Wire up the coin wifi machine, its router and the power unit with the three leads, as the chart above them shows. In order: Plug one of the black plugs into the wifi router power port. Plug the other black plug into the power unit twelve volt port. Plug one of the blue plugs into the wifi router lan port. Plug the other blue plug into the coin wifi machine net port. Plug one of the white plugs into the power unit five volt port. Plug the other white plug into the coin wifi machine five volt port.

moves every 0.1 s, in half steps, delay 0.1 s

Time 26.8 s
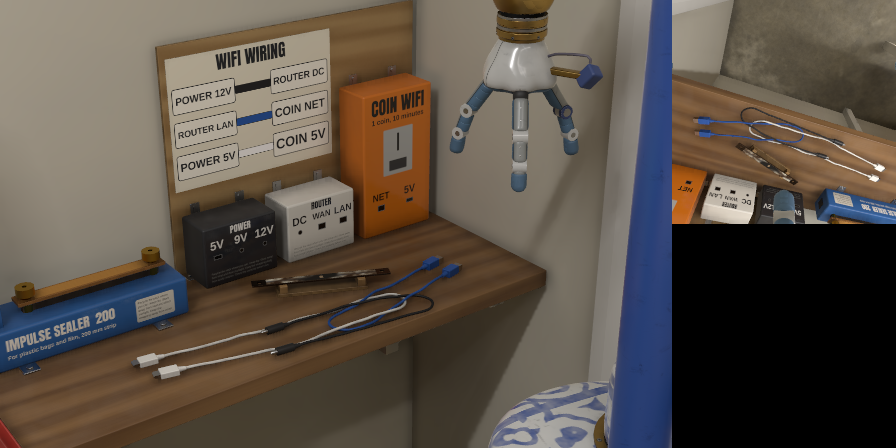C525 R555625569500600499409500458142t500418647i571541647m429541647e587551495

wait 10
R500498500t500506500i495497500m505497500
R500496500t500512500i490494500m510494500
Rt500511500i490494500m510494500
Rt500509499i491495499m509495499
Rt500506500i491495500m509495500
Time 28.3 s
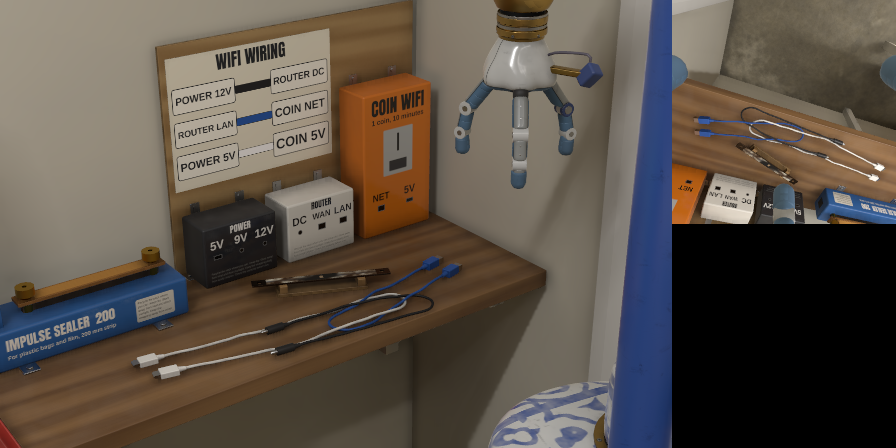C525 R555624569500600499409500458127t500429647i562536647m438536647e588551495

Rt500505500i490495500m510495500
Rt500506500i490494500m510494500
Rt500507500i490494500m510494500 B503501500
Rt500508500i490494500m510494500 B510502500
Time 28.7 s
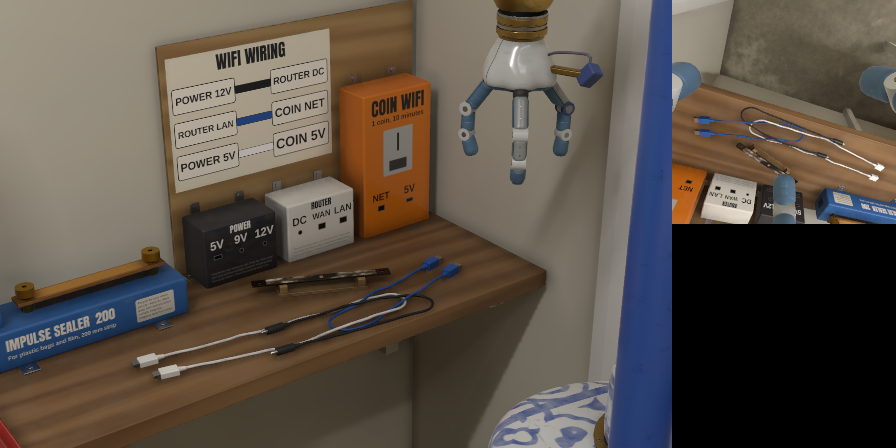C525 R555624569500600499409500458105t500436647i551530647m449530647e588551495

Rt500508500i490494499m510494499 B520504500
Rt500508500i490494496m510494496 B529506500
Rt500508500i490494491m510494491 B537507500
Rt500509500i489494487m511494487 B542508500
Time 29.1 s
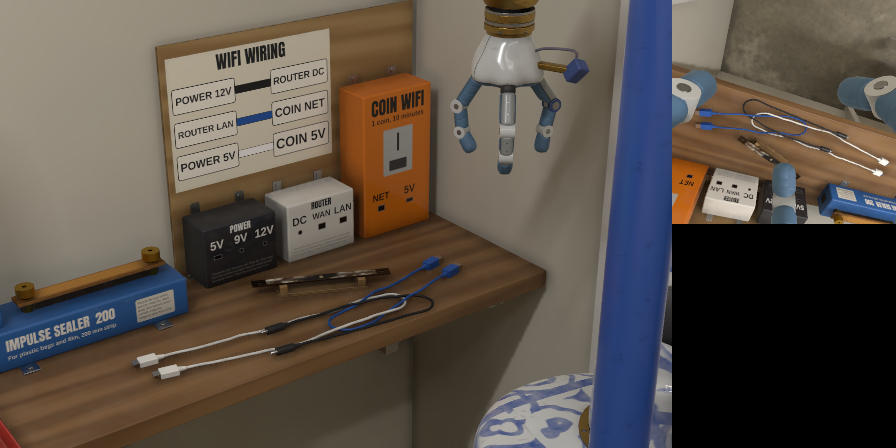C525 R551624574500600499409500458080t500446647i539522646m461522646e583551501

Rt500510497i490494490m510494490 B545509500
Rt500512492i490494494m510494494 B544509500
Rt500512489i491495498m509495498 B541508500
Rt500512489i495497499m505497499 B535507500
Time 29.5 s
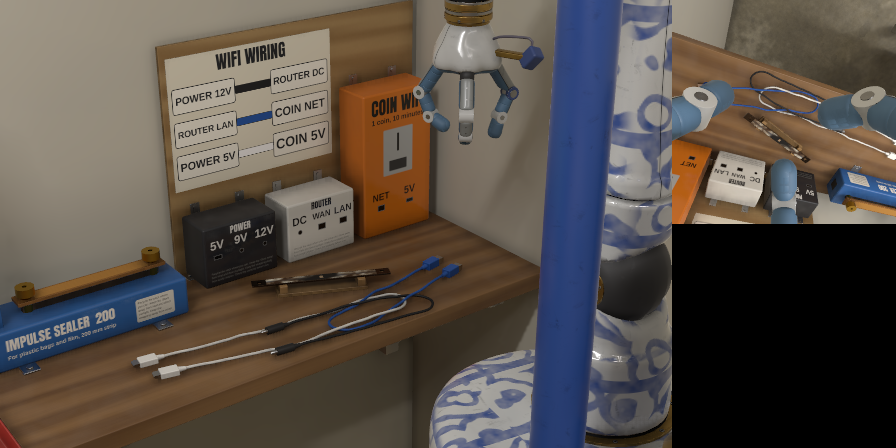C525 R540624589500600499409500458051t500458644i526515633m474515633e573551516

Rt500510493i495497500m505497500 B528505500
Rt500508497 B519504501
Rt500506499
Rt500505500
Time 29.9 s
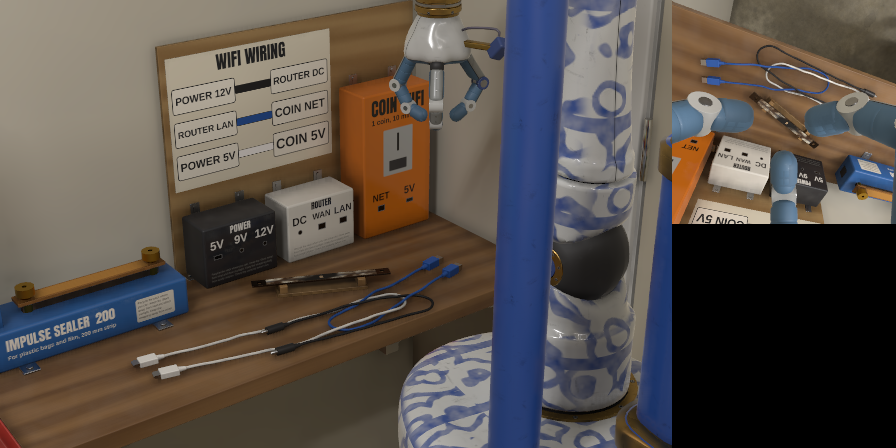C525 R532625600500600499409500458032t500472633i519511633m481511633e565551526

Rt500504500
Rt500504499i498499499m502499499
Rt500502500i500500499m500500499
Ri501500500m499500500
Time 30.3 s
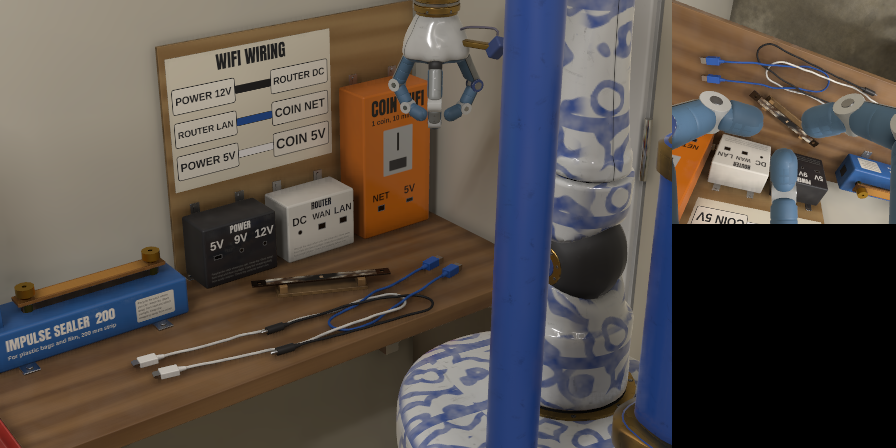C525 R532624600500600499409500458026t500478633i518510633m482510633e565551526

Ri501501500m499501500
hold
hold
R500520500
R497544499500498500500
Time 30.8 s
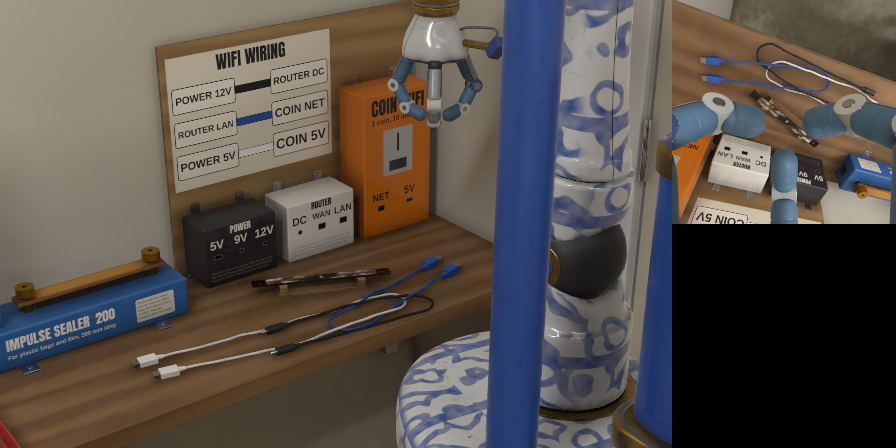C525 R532624600500600499409500458026t500479633i518511632m482511632e565551526

R496572500501494502500
R495592498501488502500
R495610498501482502500
R490618495500478504500
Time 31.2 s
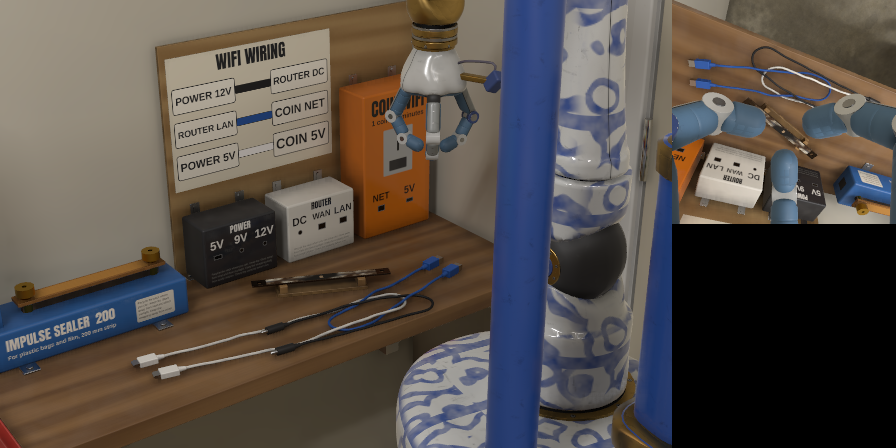C525 R532638599500600499411499454027t500479633i518511632m482511632e563551529

R474616488500474506500
R452606482500470506500
R422576470502470506500
R398546462500472506500
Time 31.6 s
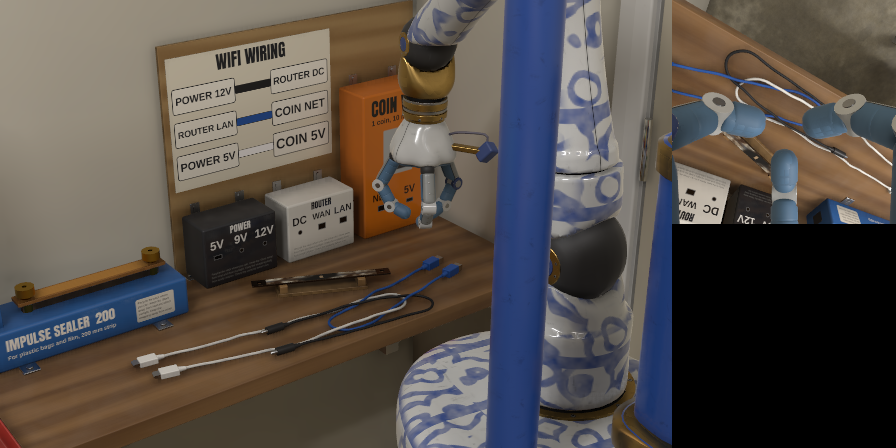C525 R526662597497600498421496439027t500479633i518511632m482511632e555552537

R384520454500474506500
R380510454500474506500
R380512454500474506500
R387524455498476505500
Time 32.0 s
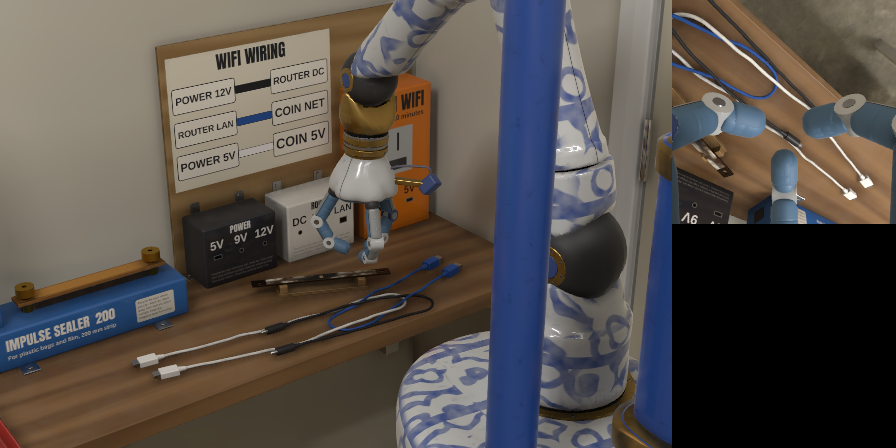C525 R504669589494600498434494425027t500479633i518511632m482511632e547555541

R407540464498480505500
R433550474498484505500
R458544484500488504500
R473530491
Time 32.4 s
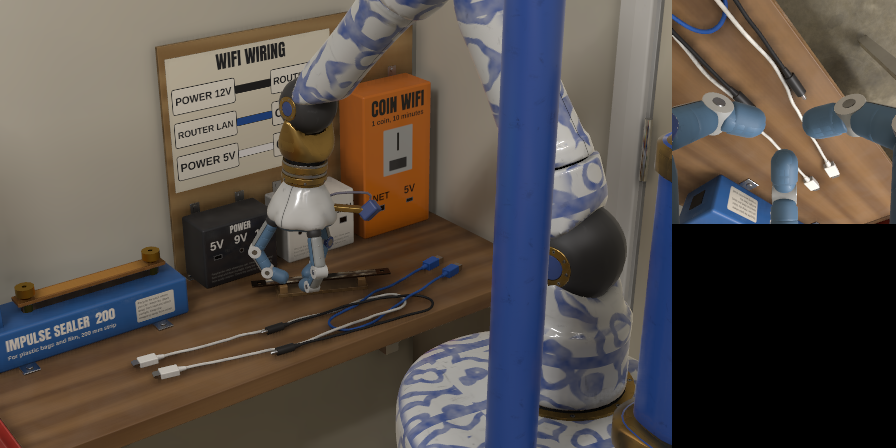C525 R485677582492600495446492416027t500479633i518511632m482511632e536559546

R485514495501496502500
hold
hold
hold
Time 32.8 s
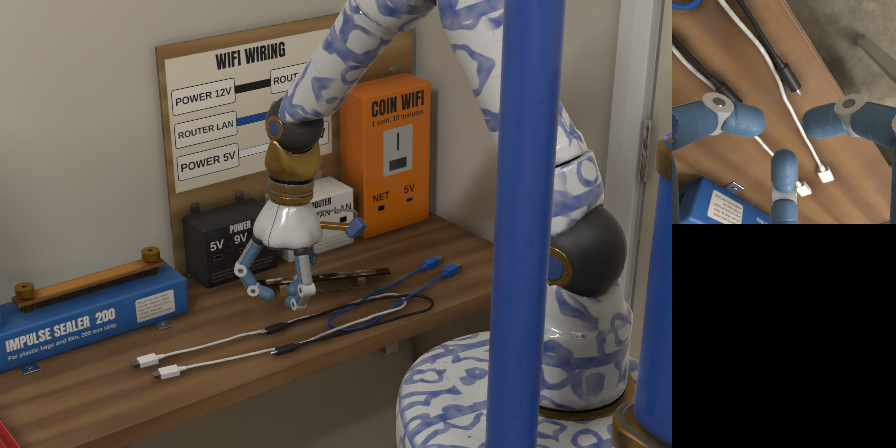C525 R481681580491600495450491414027t500479633i518511632m482511632e532561548

hold
R503510503t500499499i501501500m499501500
R508524503
R511542507t500499500e480514516
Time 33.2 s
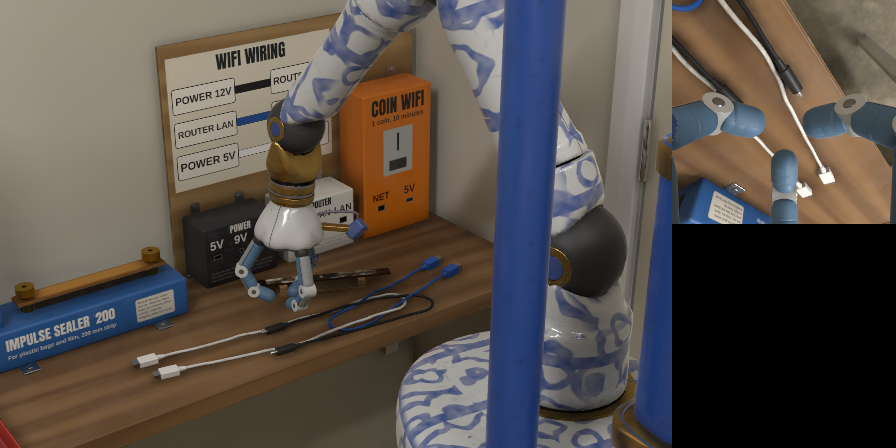C525 R481682581491599495450491414027t500478632i519511632m481511632e532561548

R513552506498498501500i501500500m499500500e476520522
R510556505
R508550503
R503536501
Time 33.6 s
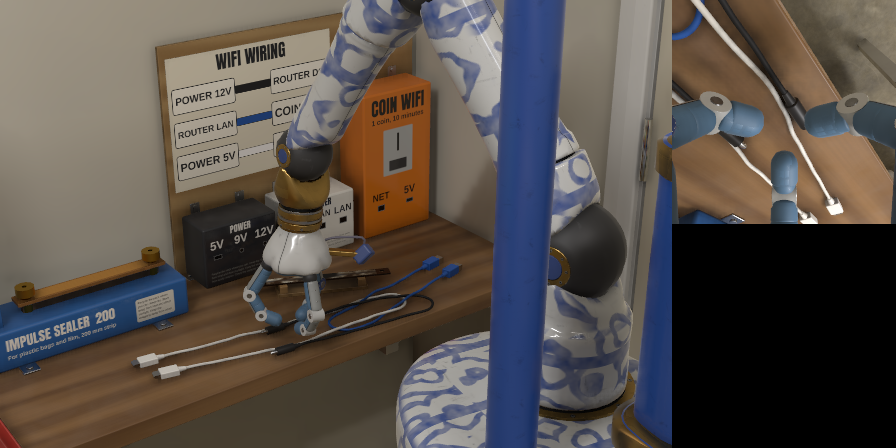C525 R484693582491599494450490414029t500477633i520511632m480511632e528565553

R500524500
R500512500
hold
hold
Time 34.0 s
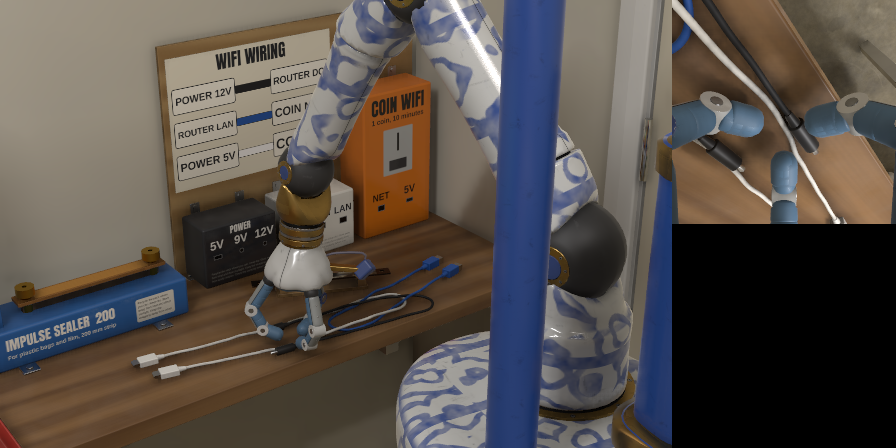C525 R484697582491599494450490414029t500477633i520511632m480511632e526568556

hold
R500502500
R500506500502498499500
R500508500
R500510500
R500510500
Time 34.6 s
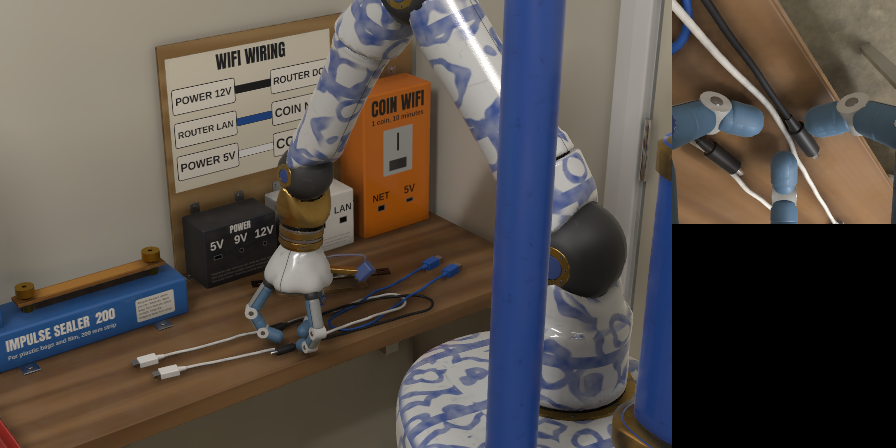C525 R484699582491599495451491413029t500477633i520511632m480511632e525569556

R498510501
R500510500
R500500500
Rt500499501
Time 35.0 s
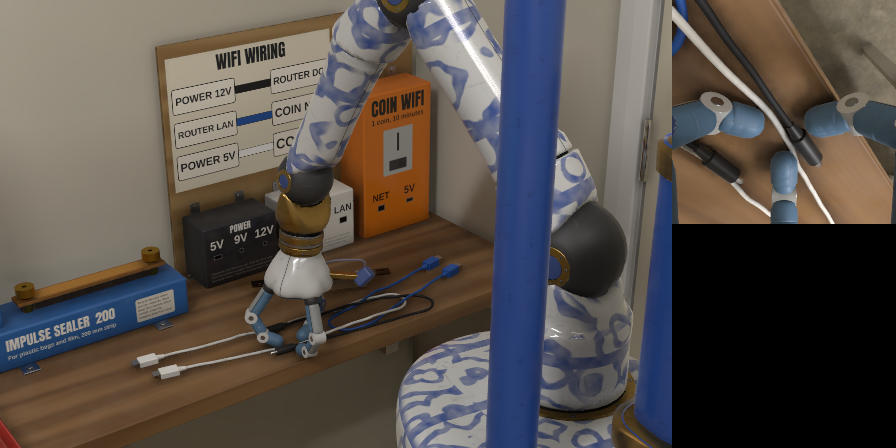C525 R484700582491599495451491413029t500478632i520511632m480511632e524570557

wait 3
Rt500499501
Rt500500501i499500500m501500500
Rt500505500i496498500m504498500
R502502499
Ri496497500m504497500
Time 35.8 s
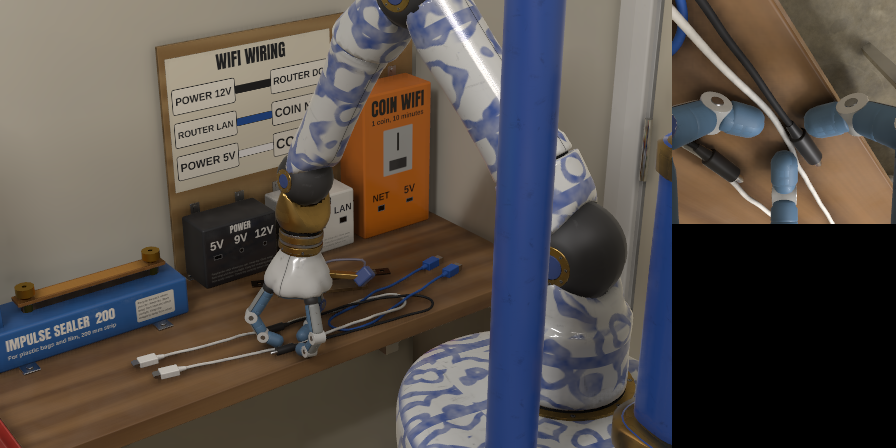C525 R484700582491599495451491413027t500479633i519511632m481511632e524569557

Rt500503500i496497500m504497500
R500502500t500503500i496497500m504497500
Rt500503500i496498500m504497500
R502504499t500504500i496498500m504497500
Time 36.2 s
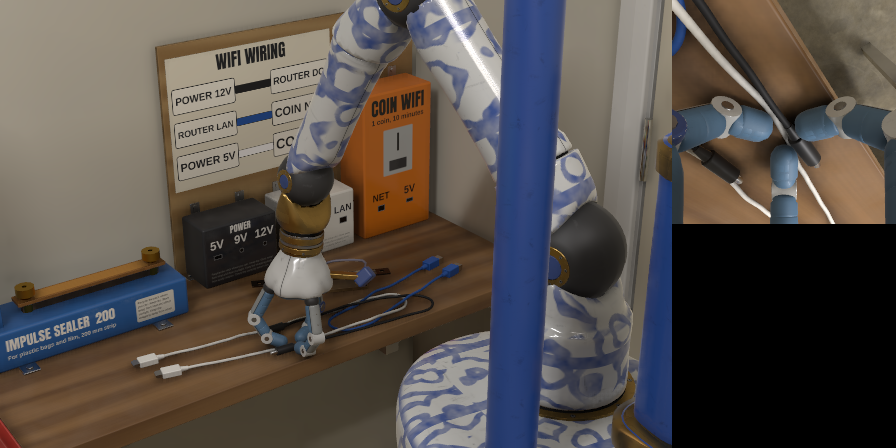C525 R484700582491599495451491413017t500484632i514508632m485509632e524569557

Ri500501500m499500500
Rt500504500
Rt500504500
R500504500500500500500t500504500
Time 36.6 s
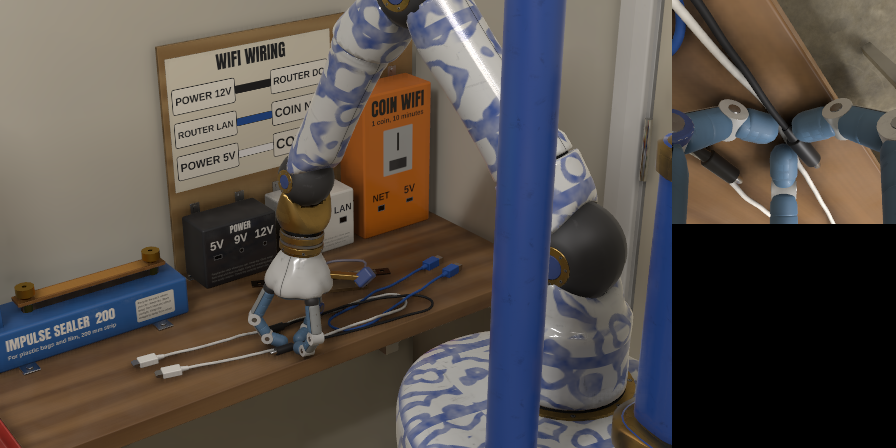C525 R484700582491599495451491413014t500488632i513508633m485508632e524569557

Rt500504500
Rt500504500
Rt500504500
Rt500504500
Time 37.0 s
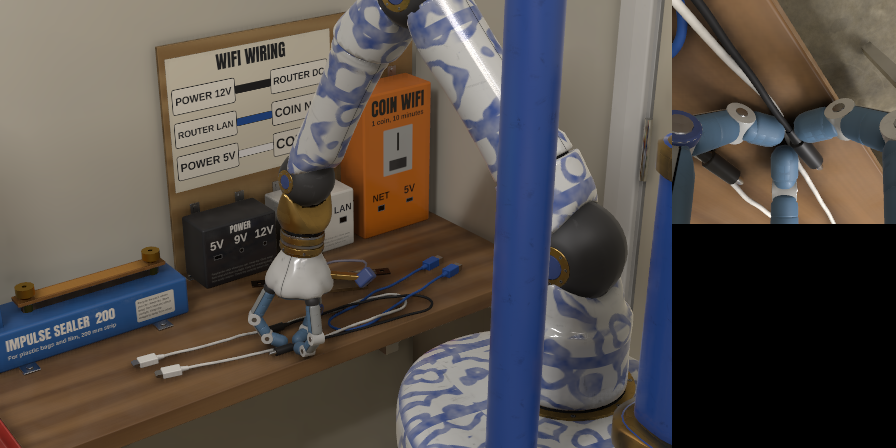C525 R484700582491599495451491413012t500492632i513508633m485509632e524569557

Rt500505500
Rt500505500
Rt500505500
Rt500503498i496496497m504497498
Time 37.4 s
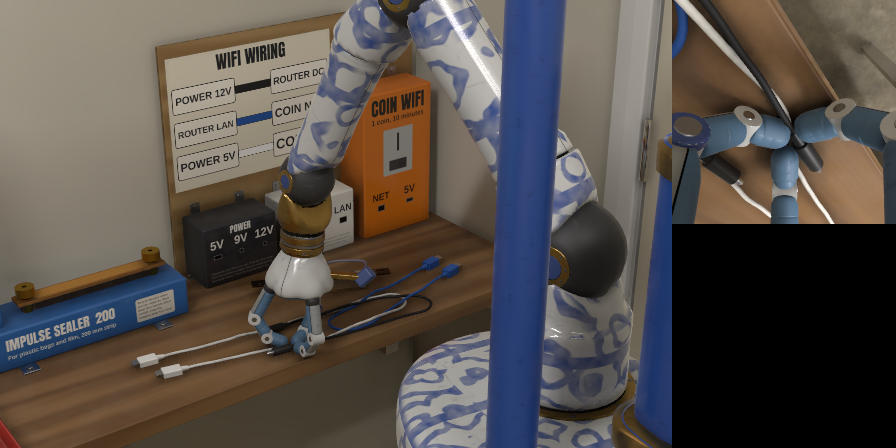C525 R484700582491599495451491413009t500496633i513509633m485509632e524569557

Rt500506494i490493493m509494494
Rt500509491i485490489m514491490
Rt500509493m511494493
R500500500t500506496i491493494m505497497
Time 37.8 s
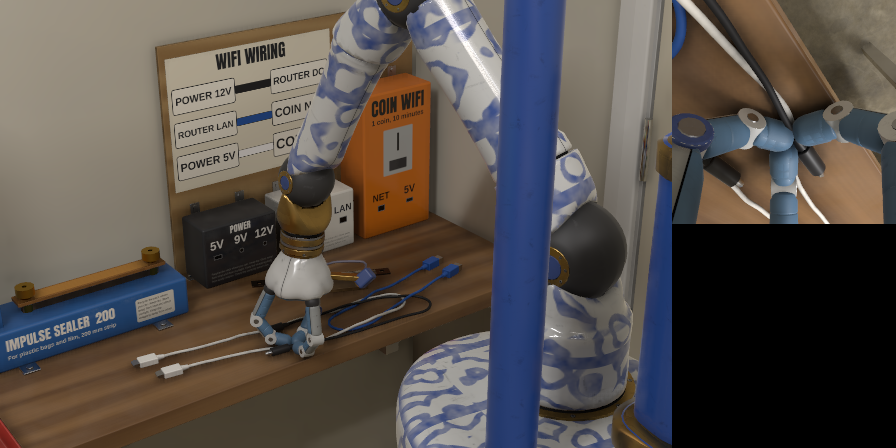C525 R484701582491599495451491413002t500498631i511508631m490505629e524570557

Ri492493495m505498498
Rm505497497
Ri491493494
hold
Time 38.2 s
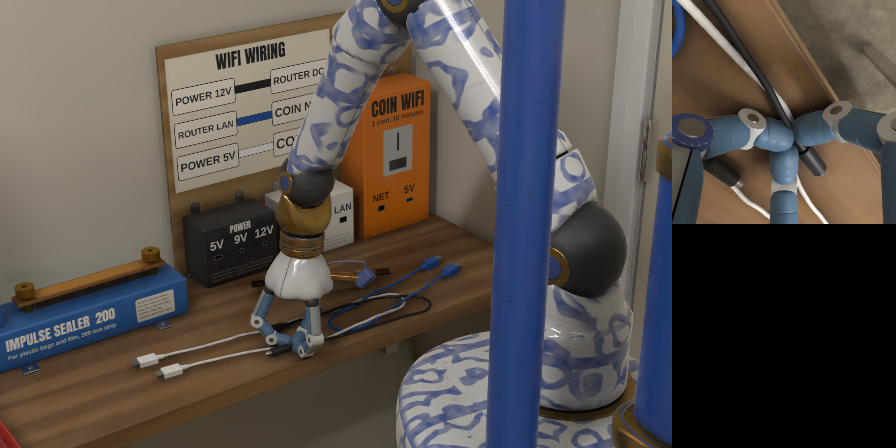C525 R484701582491599495451491413002t500498632i511508632m491505630e524570557

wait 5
Rt500507495
Rt500506496
hold
hold
R500486500t500507495i490492493m506496496
R501468502t500508494i488491492m507496495
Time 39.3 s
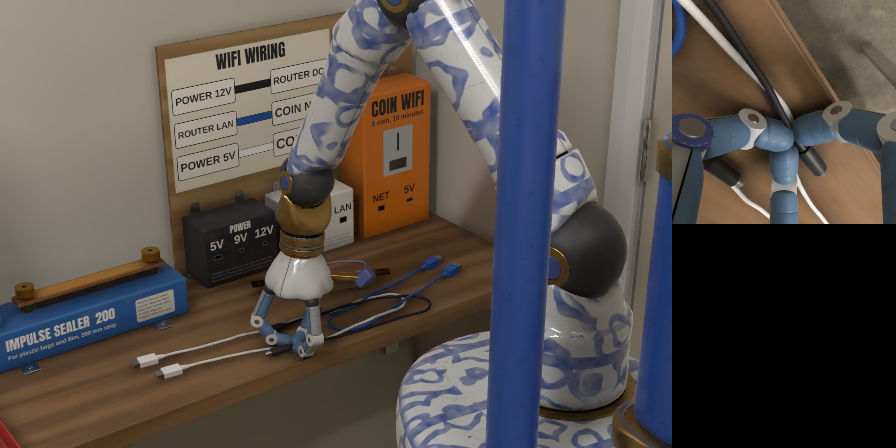C525 R484701582491599495451491413002t500498632i511508632m491505630e524570557

R504452505t500507495i490492493m506496496
R505448509i491493494m505497497
R505456509
R503470507t500507495
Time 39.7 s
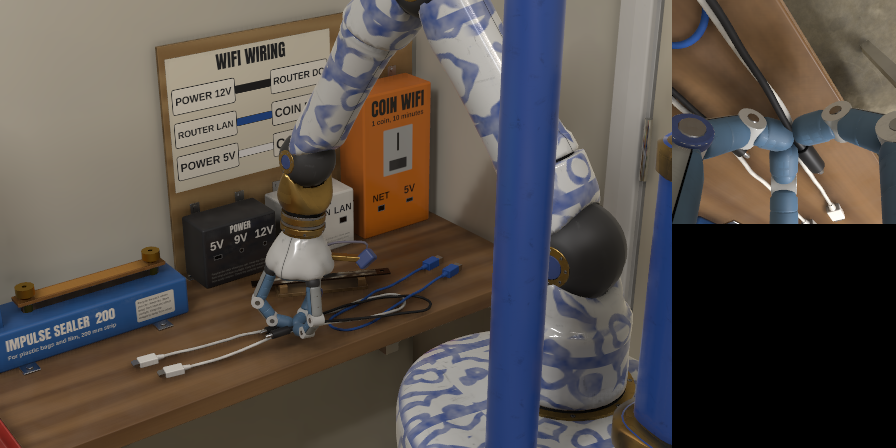C525 R484692583491599495451491413002t500498632i511508632m491505630e528565554

R502484506
hold
hold
hold
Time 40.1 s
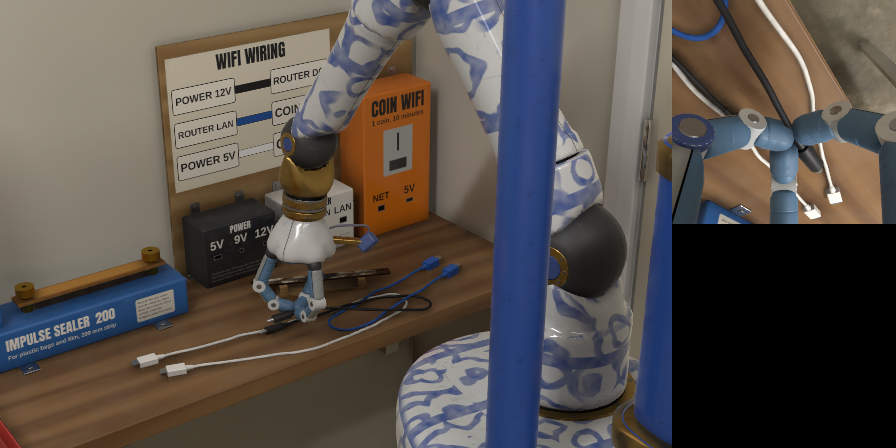C525 R485688584491599495451491413002t500498632i511508632m491505630e531564552

R504484511
R509466524500504500500
R514446537499520503500
R517436545499538503500
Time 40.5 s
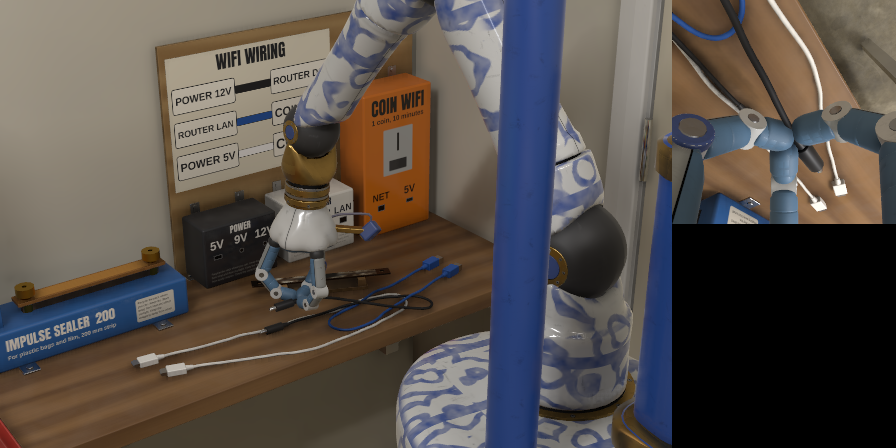C525 R486684587491599495449491415002t500498632i511508632m491505630e533563552

R520440552498554505500
R525452559498562505500i490492493m506497496
R526468569500564506500t500508494i489492492m507496495
R528484575500564506500t500509493i487491490m509495493
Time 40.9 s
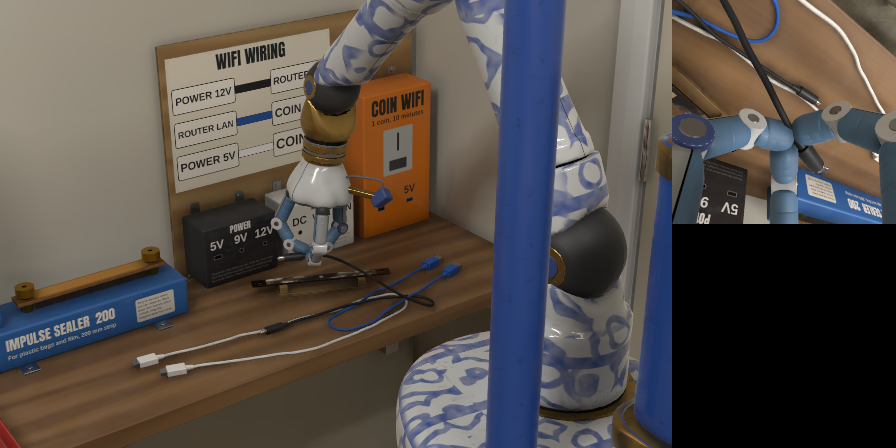C525 R490672599486599499421488441001t500498632i511508632m491505630e539559549

R527502577500564506500t500510493
R526516576502566506500e483514522
R521530571504564505500i487490490e472520523
R516542565504564505500m509494493
